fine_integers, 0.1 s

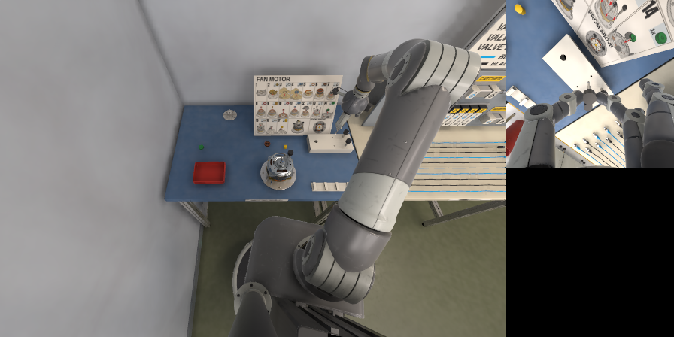R 702 -109 158, 1 0 -100, 88 -48 1, 19, tips 0 -23 175, 30 95 176, 0 19 178, -30 97 175. Base. Camera 3 170 872, 46 10 -88, 21 -98 0
70193,-10948,15825,26982,15971,45,1894,0,-2285,17525,3034,9491,17631,0,1939,17777,-3034,9737,17514,0,0,0

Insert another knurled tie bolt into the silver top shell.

67091,-10796,18912,25175,18882,-33,363,0,-1484,17230,3034,9414,17675,0,633,17279,-3034,9578,17578,-2,1,0
